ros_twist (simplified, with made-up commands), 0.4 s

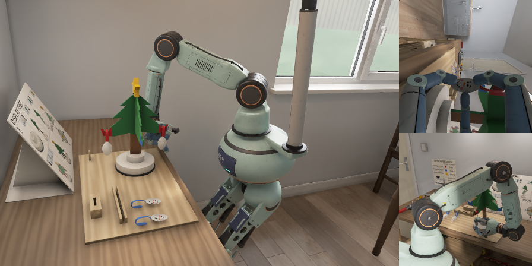R 317 -41 877, 7 100 -5, 46 1 89, 34, tips 0 -25 133, 21 12 132, -23 12 132. Base. Camera 666 949 1372, -42 -82 -39, -90 42 9

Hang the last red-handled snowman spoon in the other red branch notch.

twist: {linear: {x: 0.001, y: 0.003, z: -0.003}, angular: {x: 0.06, y: -0.02, z: 0.00}}
gripper: {position: 0.019}
thumb: {thumb_x: 0.000, thumb_y: 0.000, thumb_z: 0.000}
index: {index_x: 0.000, index_y: 0.000, index_z: 0.000}
middle: {middle_x: 0.000, middle_y: 0.000, middle_z: 0.000}
cmd_vel: {linear: {x: 0.000, y: 0.000}, angular: {z: 0.000}}
